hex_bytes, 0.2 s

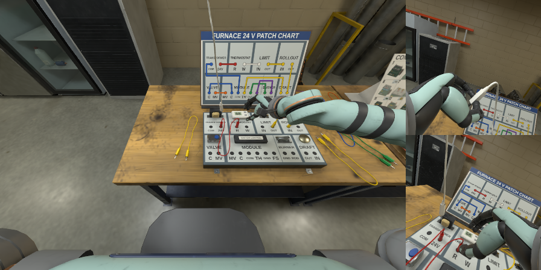R 169 364 363, -35 92 18, 6 -17 98, 37, tips 13 14 104, 20 64 105, 6 64 105. L -57 -19 386, 77 47 44, 50 0 -87, 3, tips 15 -27 91, 15 -48 92, 5 -38 52. Base. Head 0 49. Camera 570, 0 81 58, 100 0 0

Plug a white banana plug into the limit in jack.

800800800800800800892800800800800800800800800800800800800800800800FFF800800800800800800800800800800800800800800
